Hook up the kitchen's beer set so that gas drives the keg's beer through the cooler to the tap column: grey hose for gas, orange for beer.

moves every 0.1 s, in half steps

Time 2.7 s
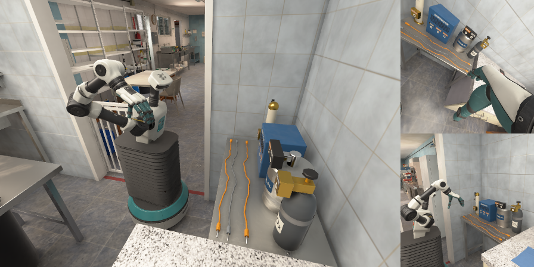C529 R434579427500600500594500466096t515488623i521606624m504606625r487607622l472604602e350575461

R499496503
Rm500498500
Ri498500500m500481499r500489501l500498501
Ri496500500m500456485r500458494l502476507
Ri495500500m502445462r502437467l506446496
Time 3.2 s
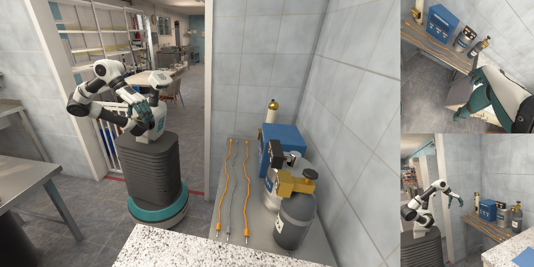C529 R434579427500600500594500466086t515488623i518605624m504571617r487576620l473588608e350575461

Rm502460457r503450448l507439468
Ri498500500m502483469l505462455
Rl501489465
Rm500499494l500500486
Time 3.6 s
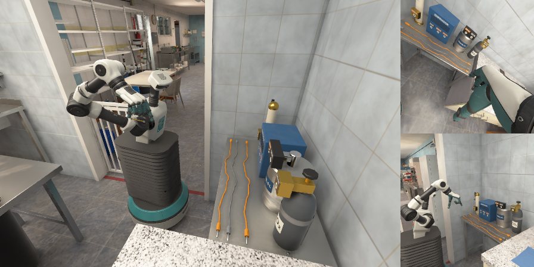C529 R434579427500600500594500466072t515488623i515605624m506544578r490539571l478538564e350575461

Rt500501500i500499500m500500496r500501495l500501494
Rt500512501i500489501
Rt500514501i500487501
Rt500515501i500485501
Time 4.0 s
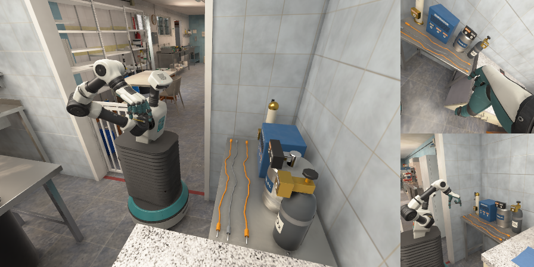C529 R434579427500600500594500466054t515500624i516593625m506544575r490540566l478539560e350575461

Rt500513500i500486500
Rt500513500i500487500
Rt500513500i500488500
Rt500511500i500488500
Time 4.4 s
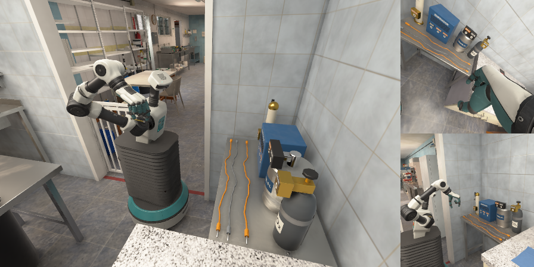C529 R434579427500600500594500466030t515516624i516577625m506544575r490540566l478539560e350575461

Rt500509500i500489500
Rt500509500i500495500
R500494504t500502500i500496500
R499492507t500503500i499498500
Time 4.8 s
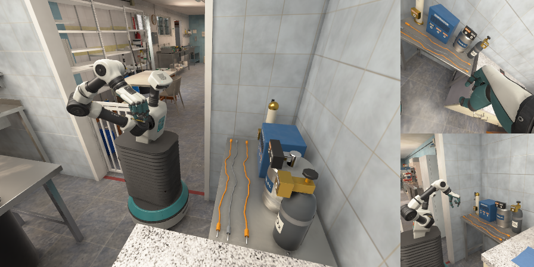C529 R434579427500600500594500466018t515524625i516569625m506544575r490540566l478539560e351575461

Rt500504499i500495499
R500496504t501518495i502482495m500500497r500500497l501501498
Rt500506499i500494499m500500499r500500499l500501499
Rt500496501i499505501m500500501
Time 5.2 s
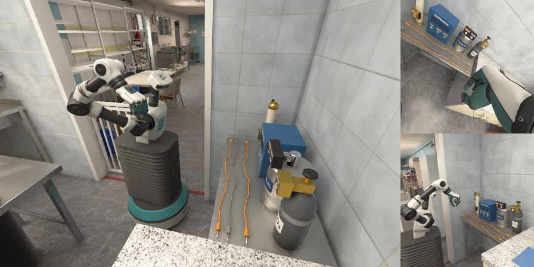C529 R434579427500600500594500466002t516534622i516558623m506544573r490540565l479539559e351574462

Rr500500501l500500501
R497492504m500500501r500500501
R496482504499500498500e495492494
R496470504e491480491
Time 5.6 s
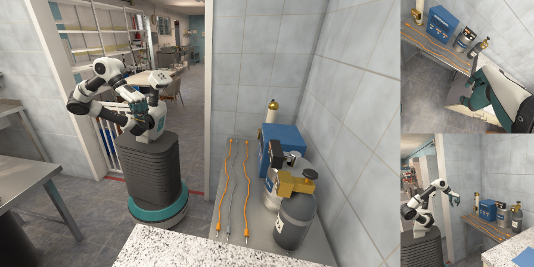C529 R434577427501600500594499466014t515526624i515566625m506544575r490540566l479539559e350573463

R496460504e488466490
R497456504e489456492
R497448504e492448497
R499440503e496440504
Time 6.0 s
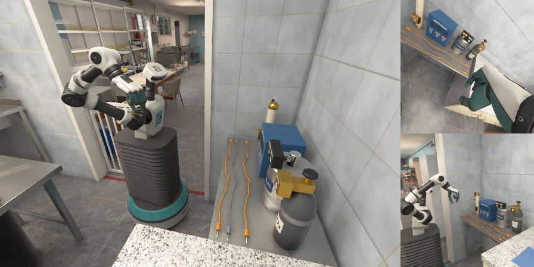C529 R433567428501600500594499466014t515526624i515566625m506544575r490540566l479539560e348563463

R500444504e495444503
R502452504499500498500e493452495
R501456502e492456493
R501458502e494458492
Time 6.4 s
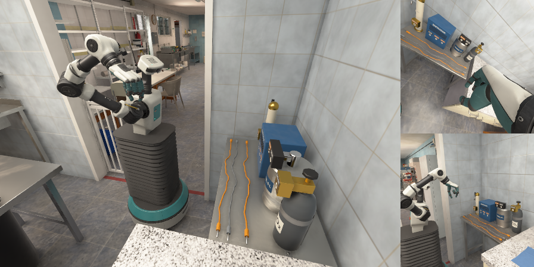C529 R433557428501600500594499466014t515526624i515566625m506544575r490540566l479539560e347551464

R502456504e496454496
R502456504e496454496
R502458504e495456494
R503456501e497454495
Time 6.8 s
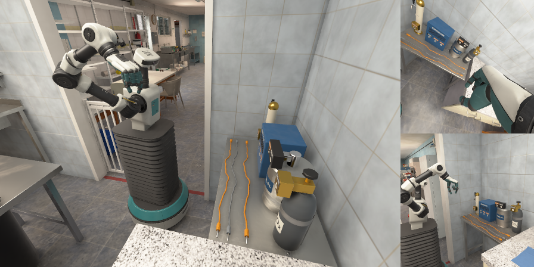C529 R433549428501600500594499466014t515526624i515566625m506544575r490540566l479539560e346540465

R503456501e497454495
R503458501e497456495
R502460504e497458495
R504460503e497458495
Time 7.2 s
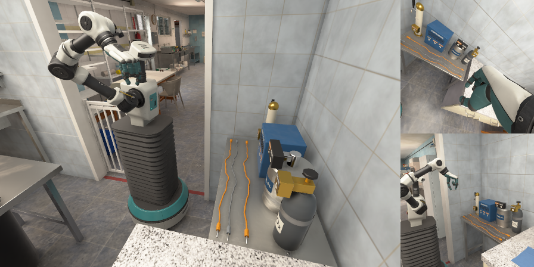C529 R433540428501600500594499466014t515526624i515566625m506544575r490540566l479539560e346530465

R504456503e498454496
R504458503501500502500e497456495
R504458503e496456493
R504456503e497454495
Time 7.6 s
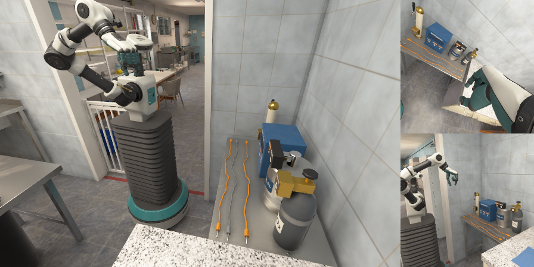C529 R433533428501600500594499466014t515526624i515566625m506544575r490540566l479539560e346520466

R504456500e497458495
R504456500e499458494
R505454502e497456495
R504454503e497456495
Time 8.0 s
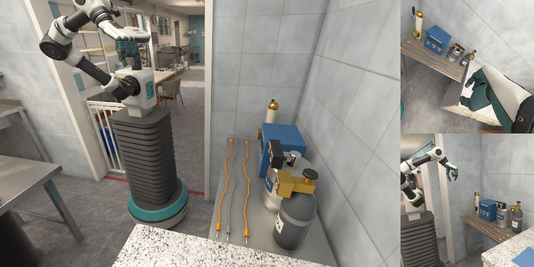C529 R433523427501600500594499466014t515526624i515566625m506544575r490540566l479539560e345509466

R504456503e497458495
R505460502e497462490
R505470502e494470483
R505480502e494480483
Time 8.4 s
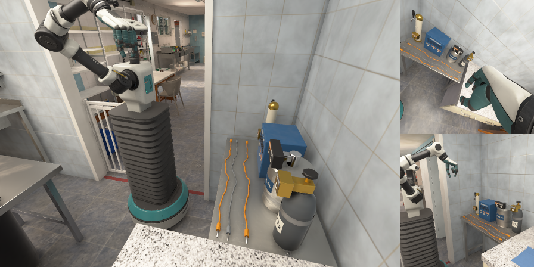C529 R434516428501600500594499467014t515526624i515566625m506544575r490540566l479539560e345500466

R504490500e495494487
hold
R504496503
hold
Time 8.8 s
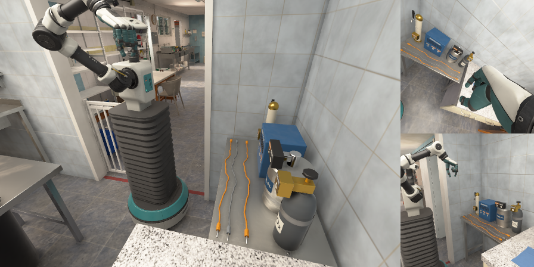C529 R434515427501600500594499466014t515526624i515566625m506544575r490540566l479539560e344499465

hold
hold
B500499501
B501495504
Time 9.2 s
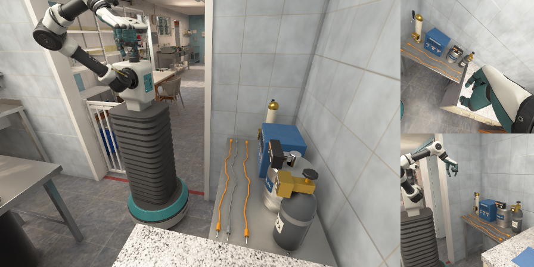C529 R434515427501600500594499467014t515526624i515566625m506544575r490540566l479539560e344499465

B502488510
B504479517
R503500492501500502500 B505472523
B507465528
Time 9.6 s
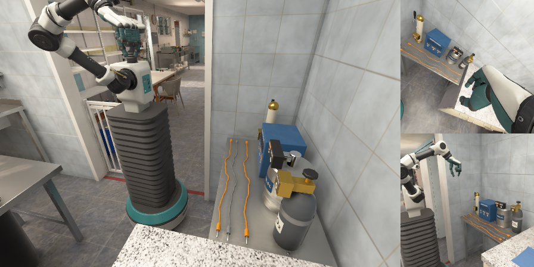C529 R438515422500600500596500471014t515526624i515566625m506544575r490540566l479539560e347500454

B508459533
B509455536
B510452539
B510450541
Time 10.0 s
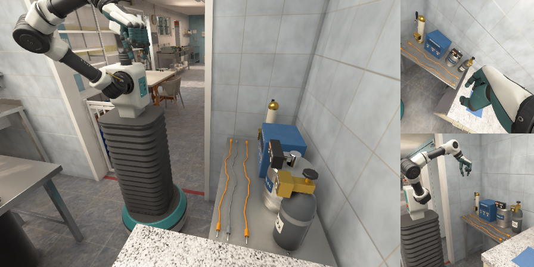C529 R451515404500600500598500483014t515526624i515566625m506544575r490540566l479539560e355499430

B510450542
B510450542
B511451540
B510454537
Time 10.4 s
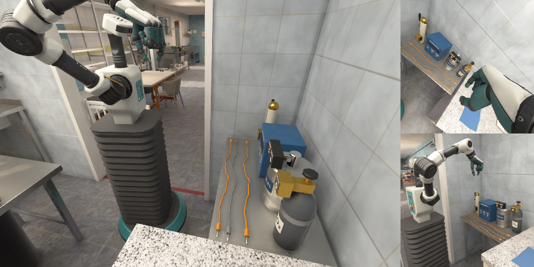C529 R464515392500600500600500493014t515526624i515566625m506544575r490540566l479539560e368499404

B508459533
B507464531
B506471525
B504477519
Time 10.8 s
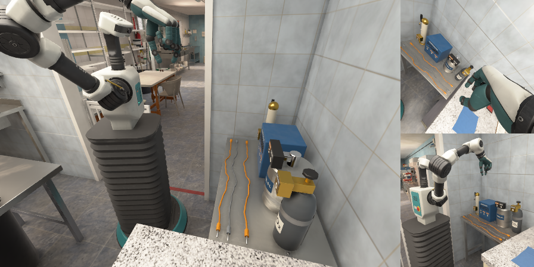C529 R476515382500600500600500503014t515526624i515566625m506544575r490540566l479539560e379498387

B502484512
B501493506
hold
hold
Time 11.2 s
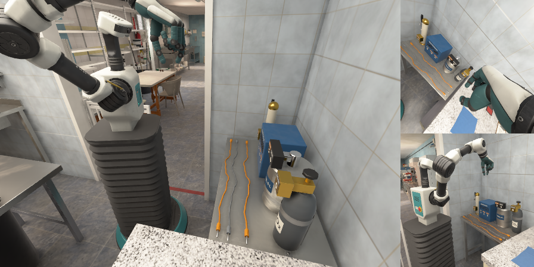C529 R479515381500600500600500505014t515526624i515566625m506544575r490540566l479539560e382498382

hold
hold
hold
E496503
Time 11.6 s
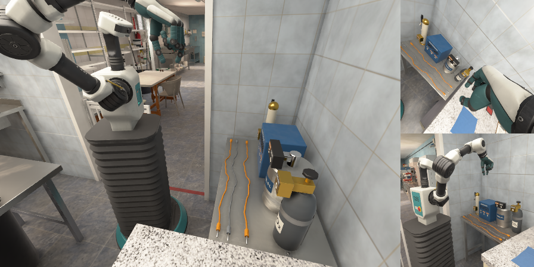C529 R479515380500600500600500505014t515526624i515566625m506544575r490540566l479539560e382499381

R502498504 E476517
E446539
E418560
E404570
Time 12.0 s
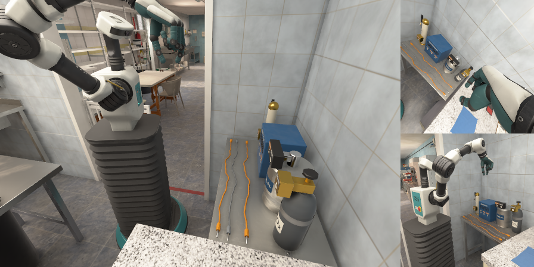C529 R479515381500600500600500505014t515526624i515566625m506544575r490540566l479539560e382499382

E413564
E441543
hold
hold
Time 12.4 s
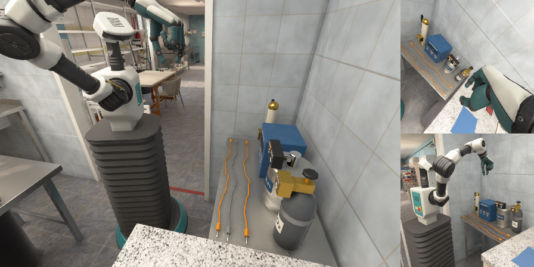C529 R479515380500600500600500505014t515526624i515566625m506544575r490540566l479539560e382499382

hold
hold
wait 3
R504498502
R506498498
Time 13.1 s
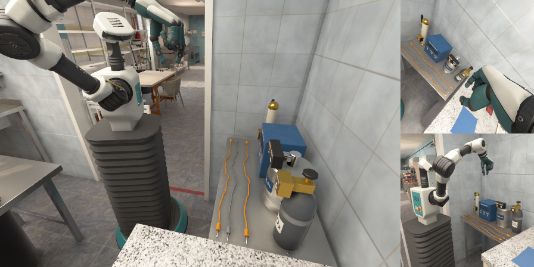C529 R479515380500600500600500505014t515526624i515566625m506544575r490540566l479539560e382499382

R511502491497500499500
R515506483
R521510477496500498500
R525514472496498498500
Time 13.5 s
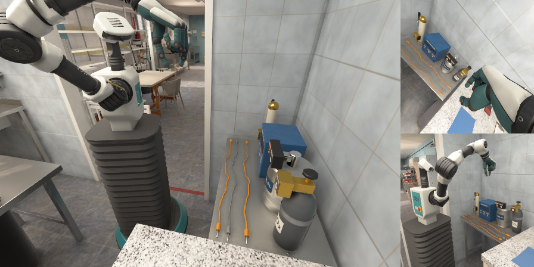C529 R482517376501600498600499505014t515526624i515566625m506544575r490540566l479539560e384501379

R531518466495498496500
R534522460493500497500
R538528455493500497500
R541534453493500497500
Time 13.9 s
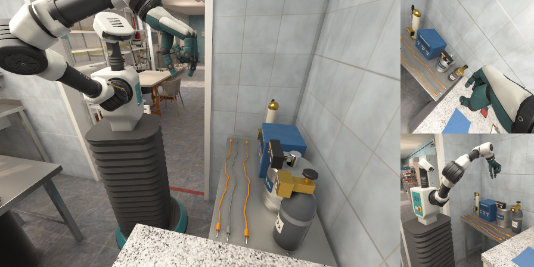C529 R488522368503600495600497506014t515526624i515566625m506544575r490540566l479539560e390507371

R548540448492500495500
R550546444491500494500
R552552443491502494500
R554560444491502496500
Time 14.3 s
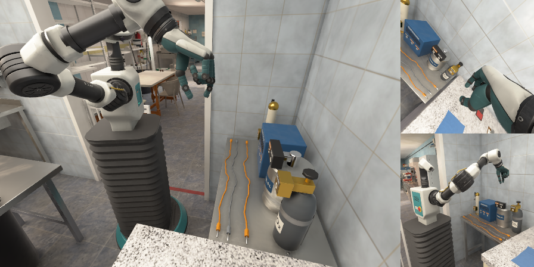C529 R499534354507599490600494505014t515526624i515566625m506544575r490540566l479539560e398519362

R556566446491502496500
R554574447490502495500
R555582448490504495500
R553586452489506498500
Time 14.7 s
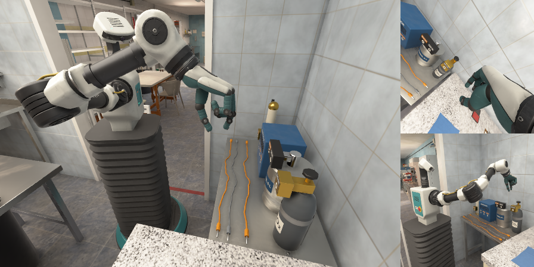C529 R509548343509598484600491504014t515526624i515566625m506544575r490540566l479539560e408536355

R551592458490506499500
R550600463490506499500
R546604468490506499500e544612495
R542608476490506499500e546624502
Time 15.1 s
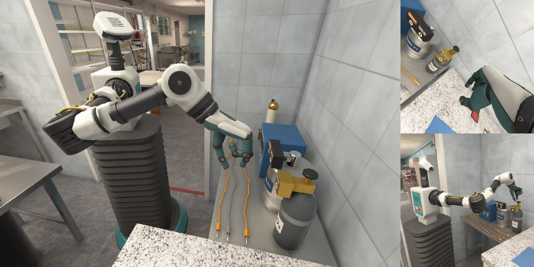C529 R520572334509597477600491500014t515526624i515566625m506544575r490540566l479539560e417554353

R537608484488506500500e541614512
R531614490489506502500e533604519
R527610497489506502500
R521608503489506502500
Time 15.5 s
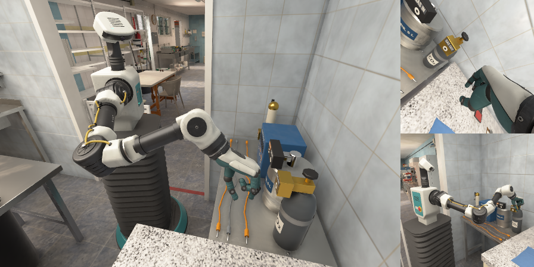C529 R526593331507595471600492497014t515526624i515566625m506544575r490540566l479539560e425577356

R515604509489504505500
R511602514489504505500
R508598521492504505500
R506592525492504505500
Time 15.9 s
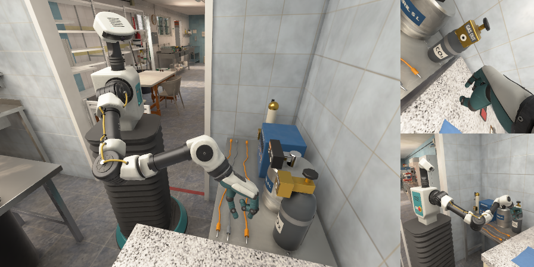C529 R529617334502593463600496494014t515526624i515566625m506544575r490540566l479539560e428594364

R503582527492504505500
R499576529492504505500
R498568530492502505500
R496562531493502504500
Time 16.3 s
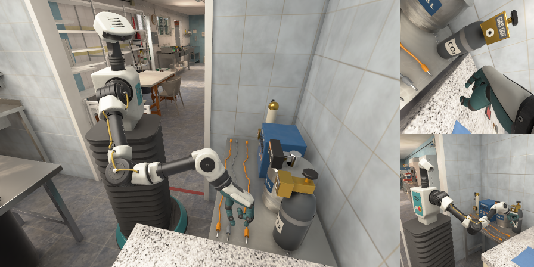C529 R529633339497591458600499492014t515526624i515566625m506544575r490540566l479539560e430608373

R494552528493502504500
R493544526495502503500
R495534522495502503500
R496528519
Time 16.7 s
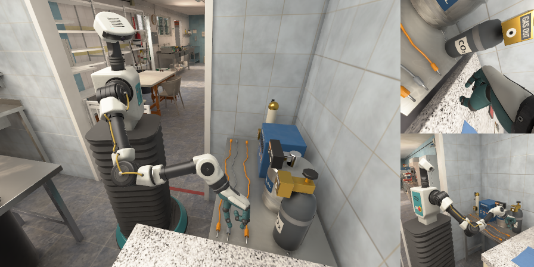C529 R528643344494589455600501490014t515526624i515566625m506544575r490540566l479539560e430615380

R496520517498500504500
R498510511
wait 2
R498496501
hold
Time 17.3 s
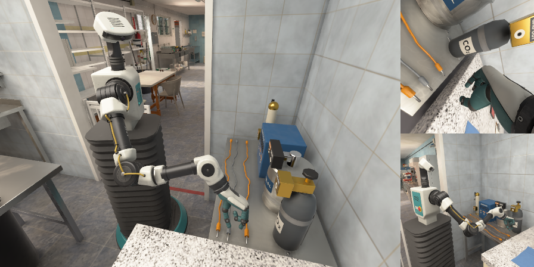C529 R528645345493589454600503491014t515526624i515566625m506544575r490540566l479539560e431618383

hold
R509506499493506497500
R522518498486514497500
R539528509477516498500
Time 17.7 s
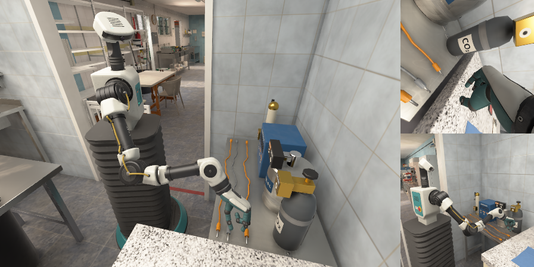C529 R531648344491586450599501484014t515526624i515566625m506544575r490540566l479539560e434620387

R550530527471514499500
R558532551469510503500
R561530566470504505500
R552532567475498506500
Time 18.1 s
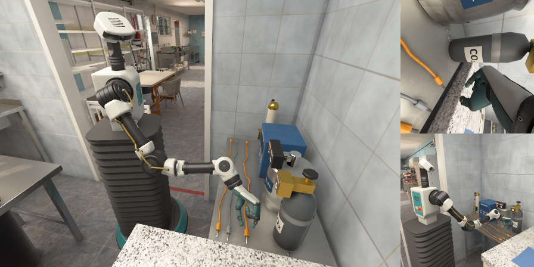C529 R543655354486574434598499479014t515526624i515566625m506544575r490540566l479539560e448624407

R537538555482496505500
R518540529
R505540511497498499500
R497528502
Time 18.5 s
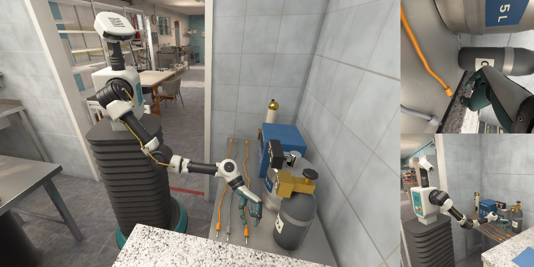C529 R547663359486569429598500480014t515526624i515566625m506544575r490540566l479539560e453624416

R497518502
R497506502
hold
hold
hold
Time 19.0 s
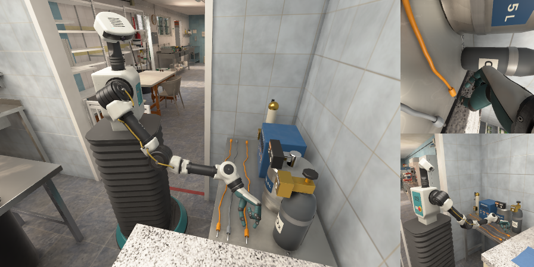C529 R546666359486569429598500481014t515526624i515566625m506544575r490540566l479539560e453624416

hold
hold
R493516500500502500500
R489534498500506500500
R487540499
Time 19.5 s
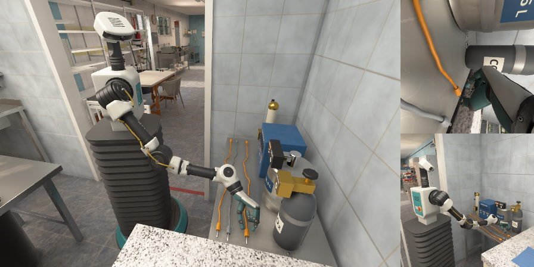C529 R545671359484569430598500478014t515526624i515566625m506544575r490540566l479539560e453624416

R494532502
R495526503500502500500
R498516501
R498508501
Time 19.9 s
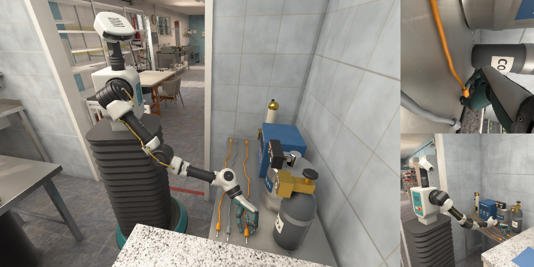C529 R545676359484569430597500477014t515526624i515566625m506544575r490540566l479539560e454623417

R498504501
hold
Ri500502501
hold
Rt502501501
hold
R496500500t501506500i500496500
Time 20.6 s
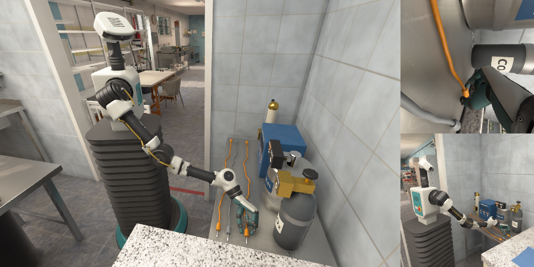C529 R545676359484569430597499477014t514526625i515566625m506544574r490540566l479539560e455623417

R496494500t501507500
R496492500t501507500i500494500
Rt501506500i501494500
Rt500502499i500498499
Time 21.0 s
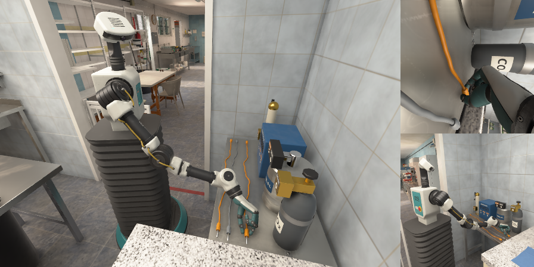C529 R545675359484570430597500477006t515532625i515562626m506544574r490540566l479539560e454623417

Rt501514495i502487495m500500498r500500499l500500499
Rt503526489i504476489m500500497r500500497l500500497
R499494503t504533485i506469485m500500497l501500497
Rm500500497r500500497
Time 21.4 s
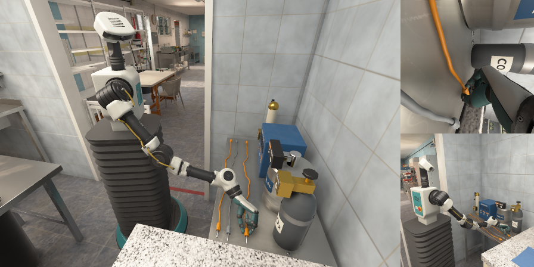C529 R545675359484570430597500477003t515534624i516561625m506544572r490540564l478539558e454623417

Rm500500497r500500497l501501498
R498492501m500500497l500500498
R498482501m500500497r500500497l500500498
R496468498m500500497r500500497l500500498
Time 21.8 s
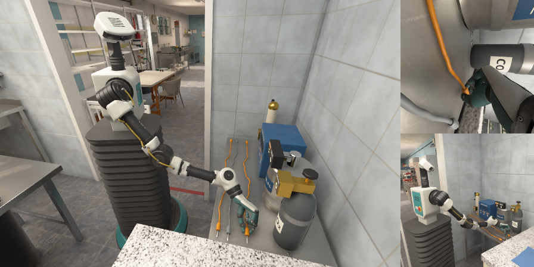C529 R545674359484569430597500477003t515534624i516561625m506544568r490540560l479540555e454623417

R495450496499500498500
R491432489501498497500m500500497r500501498l500501498
R485418481502496496500
R475406476505488492500m500500497r499501498l500501498
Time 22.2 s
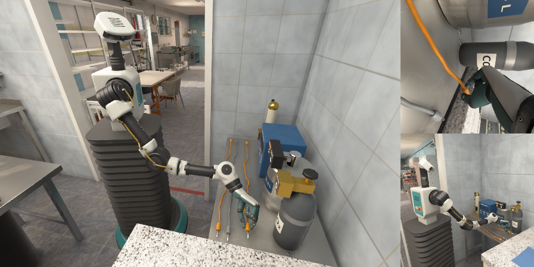C529 R543662356486570430598498479003t515534624i516561625m506544565r491541558l479541552e449625413

R469396482506480491500
R468394502507468493500
R476398529507458496500m500501499r500502499l500501500
R488414555506450498500
